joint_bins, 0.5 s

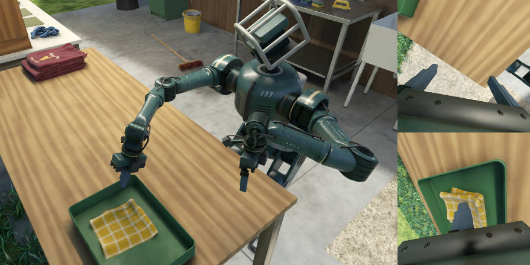R joints 94 10 -93 48 -101 75 -47, 689 -108 118, 39 -4 -92, -92 6 -39, 0. L joints 104 53 -82 113 105 -104 -8, 397 219 198, 0 0 -100, -94 -34 0, 110. Torso joints 304. Base. Camera 991 600 926, -54 -57 -62, -73 69 0

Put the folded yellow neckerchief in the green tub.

130 158 126 159 124 131 144 1 128 128 128 128 128 128 128 255 128 128 128 143
